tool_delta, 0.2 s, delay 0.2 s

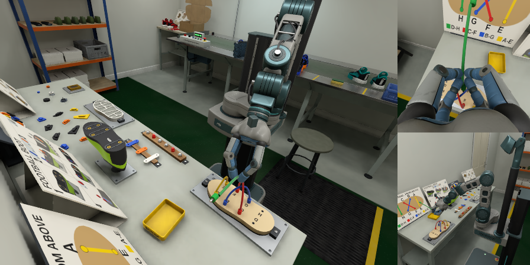R 139 408 403, -27 77 -58, -41 45 79, 11, tips 0 -15 157, 15 0 157, 0 15 157, -15 0 157. Base. Camera 609, 4 57 82, 100 -7 0

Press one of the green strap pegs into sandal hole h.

R502500500500500500489t500503498i494500497m500495498r505500498 B425496568
